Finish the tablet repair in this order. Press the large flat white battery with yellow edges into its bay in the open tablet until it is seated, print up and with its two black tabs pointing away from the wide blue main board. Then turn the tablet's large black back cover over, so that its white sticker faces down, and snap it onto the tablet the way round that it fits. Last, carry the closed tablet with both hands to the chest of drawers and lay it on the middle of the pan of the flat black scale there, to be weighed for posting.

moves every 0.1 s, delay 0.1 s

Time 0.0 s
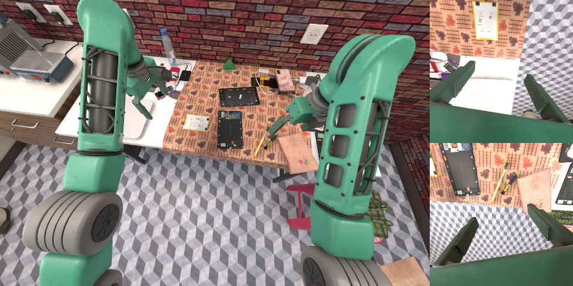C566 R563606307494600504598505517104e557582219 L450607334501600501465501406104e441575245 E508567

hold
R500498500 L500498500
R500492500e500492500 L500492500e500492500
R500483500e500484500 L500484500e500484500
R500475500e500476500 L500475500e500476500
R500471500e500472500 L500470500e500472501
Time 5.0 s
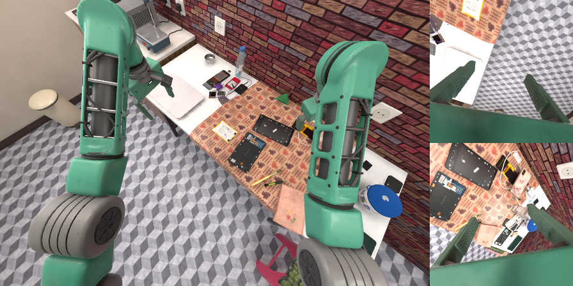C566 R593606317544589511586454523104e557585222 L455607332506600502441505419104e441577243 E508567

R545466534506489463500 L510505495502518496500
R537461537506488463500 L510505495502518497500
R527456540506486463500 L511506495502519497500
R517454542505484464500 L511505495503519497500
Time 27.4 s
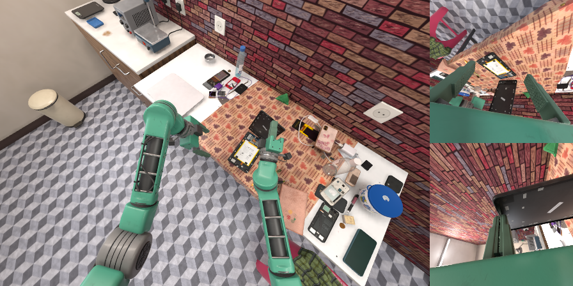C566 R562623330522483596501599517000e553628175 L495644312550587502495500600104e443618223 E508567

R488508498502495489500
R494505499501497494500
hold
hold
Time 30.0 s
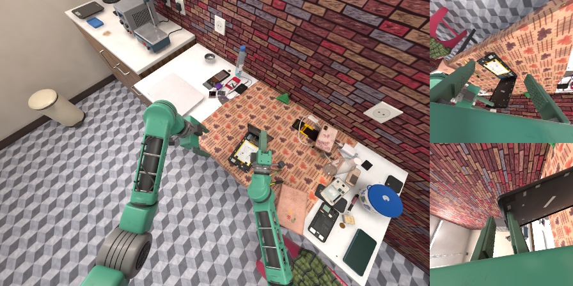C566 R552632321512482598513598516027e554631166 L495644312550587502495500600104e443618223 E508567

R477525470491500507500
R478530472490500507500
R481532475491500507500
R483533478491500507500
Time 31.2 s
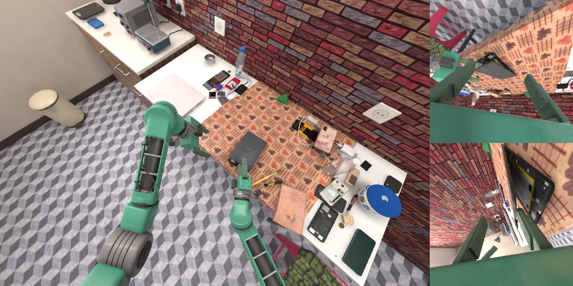C566 R535664299512514598490599487060e563626155 L495645312550587502495500600104e443619223 E508567

R499513499491500506500
R500509499490500507500
R501506500489500508500
R501506500488500509500
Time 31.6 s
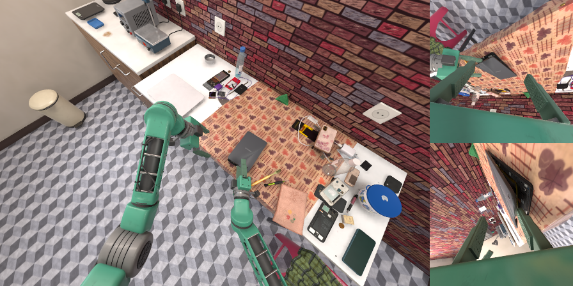C566 R534670299511525596483596477060e562624155 L495645312550587502495500600104e443619223 E508567

R500505501488500509500
R499505500488500509500
R499505499489500508500
R499504499491500507500
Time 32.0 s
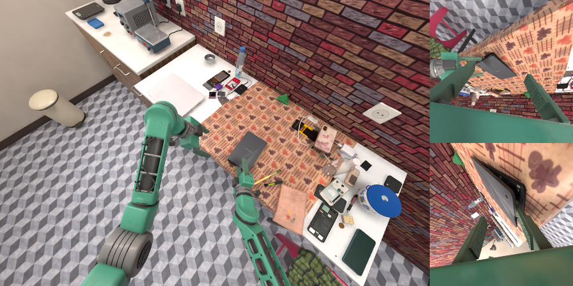C566 R535673299507542590471588461060e561620156 L495645312550586502495500600104e443619223 E508567

R499504499493499505500
R498504498495499504500e498500500
R498502497e500503498
R497502496e502504498
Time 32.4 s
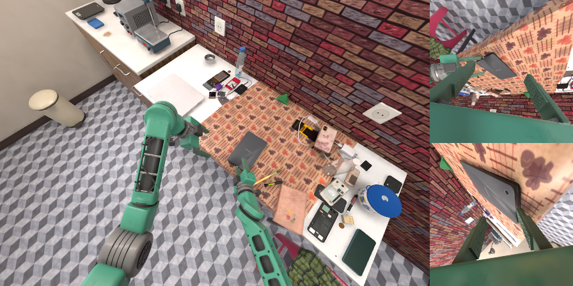C566 R534674299502551586465581453060e559617157 L495645312550586503495500600104e443619223 E508567

R496499495e503504497 Le500500500
R496499494e504503497
Re503502498
hold
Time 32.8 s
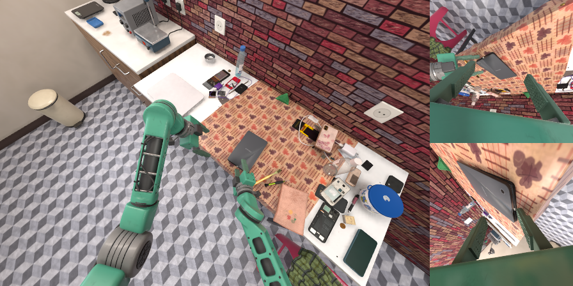C566 R533673297502552585464580452060e560617155 L495644312550587502495500600104e443618223 E508567

R499500500
hold
hold
R500494499499506504496
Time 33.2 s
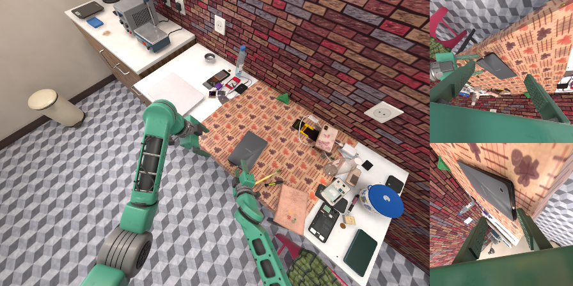C566 R532673296502552585464580452060e561617155 L495644312550587502495500600104e443618223 E508567

R501487498498512508500
R502481499498519513500
R505482502498524517500
R508487509498527519500
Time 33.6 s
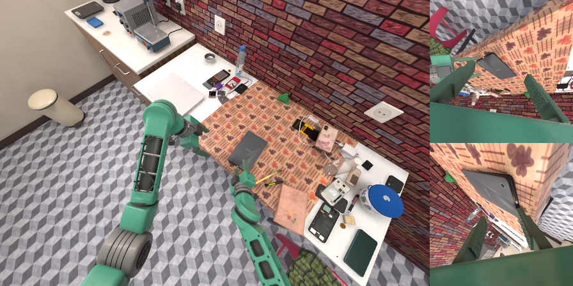C566 R533668296510554583448574458060e562617156 L495644312550587502495500600104e443618223 E508567

R511494515497527519500
R513500518497527519500
R514501519497527519500
R513502518497527519500
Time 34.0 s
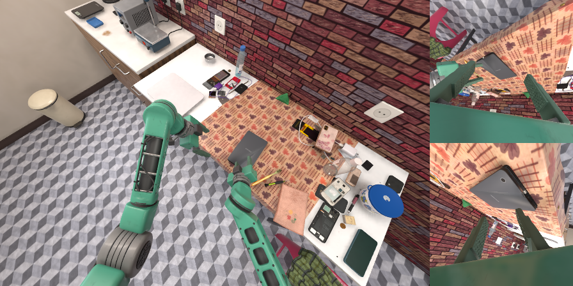C566 R537666300522560577422559477056e559619164 L495644312550587503495500600104e443618223 E508567

R512501519497528519500
R512503518497527519500
R512505518497527519500
R512508518497527519500
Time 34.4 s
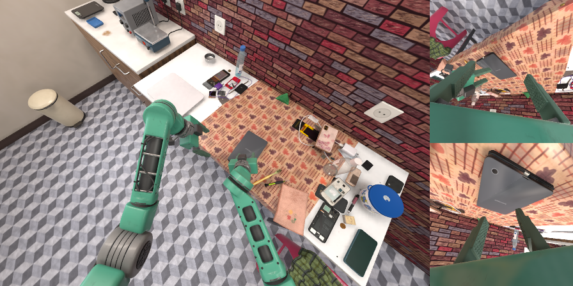C566 R542667308532571563406534510056e553620177 L495644312550587503495500600104e443618223 E508567

R510508518497527519500
R510509519497527519500
R509509518497526518500
R508508515497523516500
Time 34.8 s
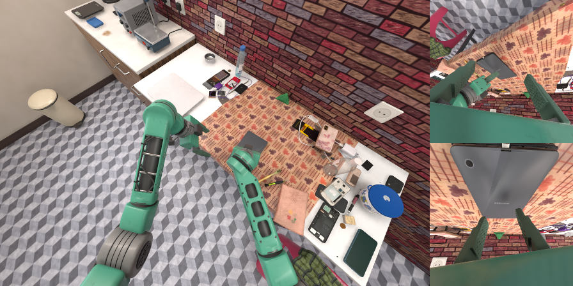C566 R545670314533580551409514538056e549619191 L495644312550587503495500600104e443618223 E508567

R505506511498517512500
R503504507499511508500
R502502503
R501500501
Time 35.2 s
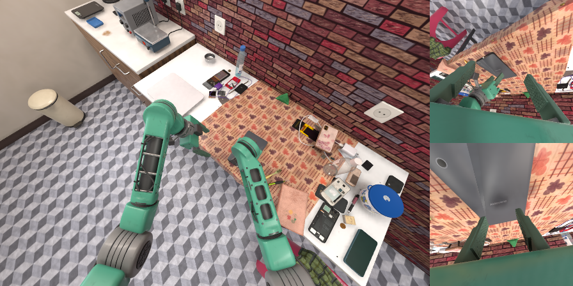C566 R548672319530587540420500560056e548616201 L495644312550587503495500600104e443618223 E508567

R500500500500500500500
hold
hold
R501504501
R502510503
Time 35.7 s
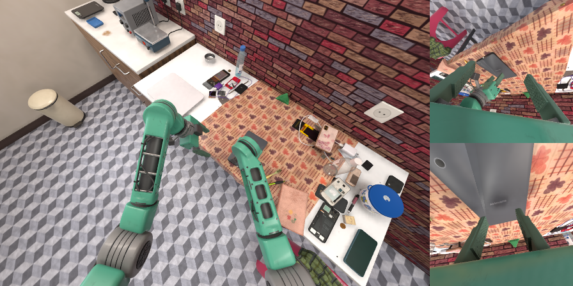C566 R548672319530587540420500561056e548616201 L495644312550587502495500600104e443618223 E508567

R504516504
R504518505
R503516503
R501511501
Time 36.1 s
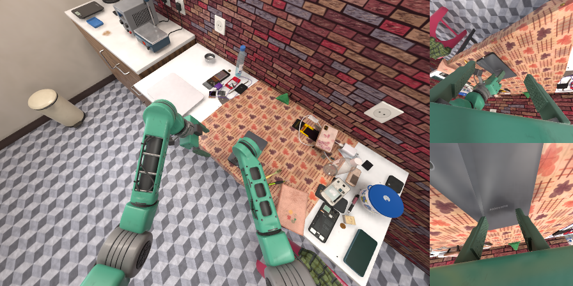C566 R549678321530587540420500560056e548617203 L495644312550587503495500600104e443618223 E508567

R499506498
R497502497
R496502495
R496502494
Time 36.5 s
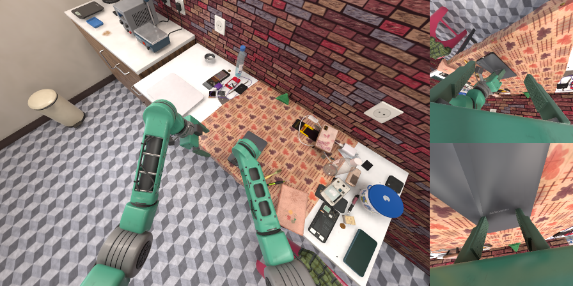C566 R549680321530587540420500560056e548617203 L495644312550586503495500600104e443618223 E508567

R496502494
R497502496
R498502497
hold
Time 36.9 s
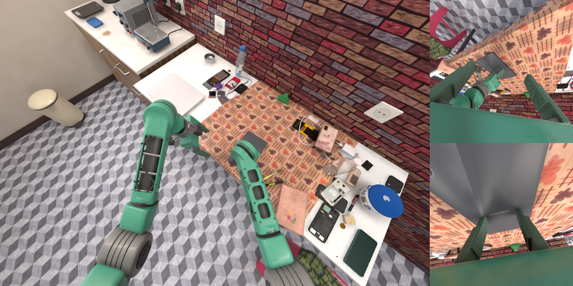C566 R548680319530586540420500560056e548618201 L495644312550586502495500600104e443618223 E508567

hold
R499503498
R499506498
R500509497
R500512497
R500515496
R500517495
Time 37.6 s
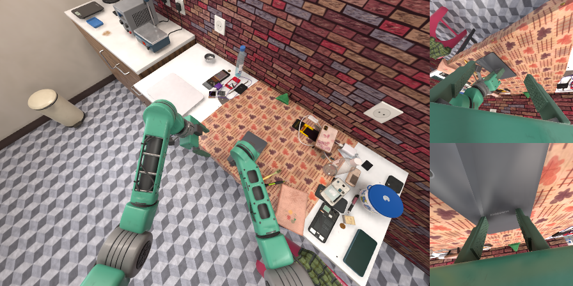C566 R548680319530586541420500560056e548618201 L495644312550586503495500600104e443618223 E508567

R500520495
R500522494
R500525493
R500527493
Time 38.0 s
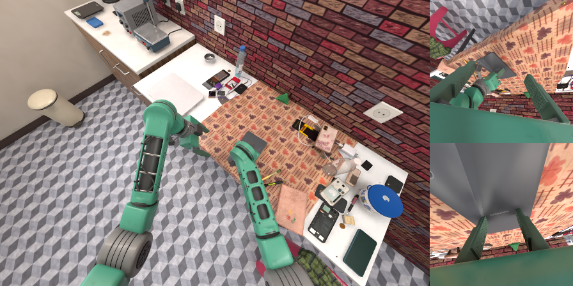C566 R548680319531586541420500560056e548618201 L495644312550586503495500600104e443618223 E508567

R500528493
hold
hold
R500521493497500502490 L506505504500494500460
R500512494497500502490 L514510509500489500460
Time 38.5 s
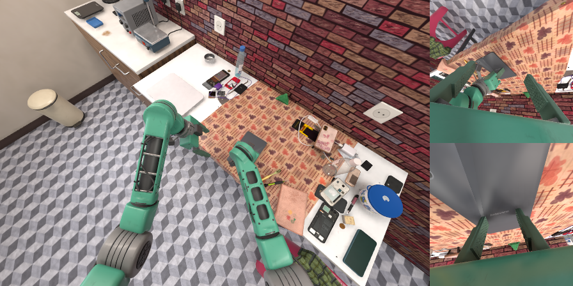C566 R548680319531585542420500560056e548618200 L495644313550586503495500600104e443618223 E508567

R500500495498500502490 L525517515500482500460
R502488494 L531521518500478501500
R510483490 L535524520500475501460
R520482488499501500477 L537524523500473500460
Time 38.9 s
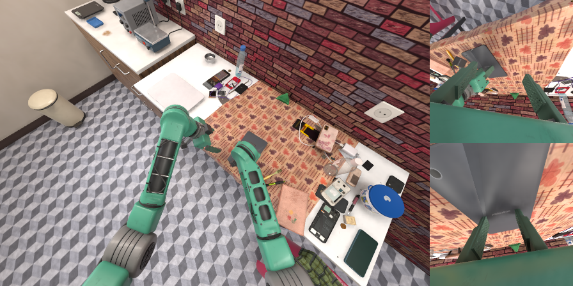C566 R548678317530587540420500560049e549618200 L505650318547587514471500596091e445620223 E508567

R527493483 L536525524501473500460
R528499480 L534529522501474500460
R529504477499500501500 L533536521501474500461
R529504478 L531541520500475500500
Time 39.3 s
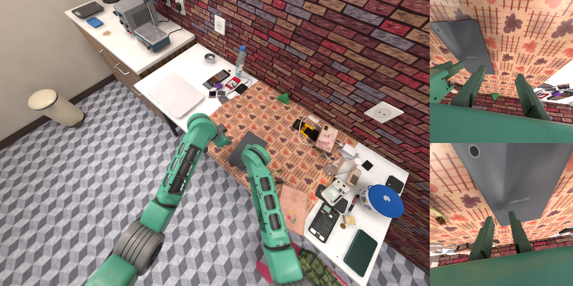C566 R558675311530587539421500561030e551618194 L518660327540587529441500581056e451620225 E508567

R525504483499500500500 L526539517500478500500
R518504487499500500500 L519531513501483500500
R510502492 L511521508501489500500
R505501495 L505511504
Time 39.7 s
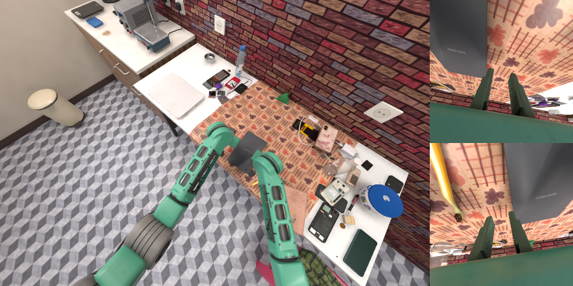C566 R566676305529588538420500561030e552619186 L528674333531587538422500563030e457619228 E508567

hold
hold
hold
R500508502501500499500 L503509499
R499515503502500499500 L506518498501500499500
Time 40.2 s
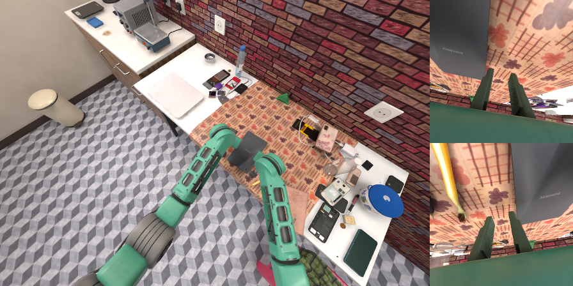C566 R567677304529588538421500561030e553619185 L528675333530587539420500561030e458619229 E508567

R499518503502500499500 L506522497
R498514502 L504517497
R499509501 L502509499
L501505500
